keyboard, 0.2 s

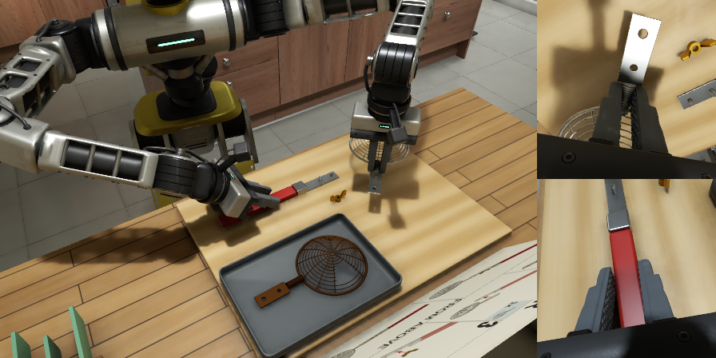R -28 576 559, 68 64 36, 48 -1 -88, 23. L 180 533 592, 0 100 0, -97 0 25, 11. Base. Camera 1468, -3 69 73, 100 5 0

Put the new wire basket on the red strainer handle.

R> x23 L> a18 f4 w8 e21 x11
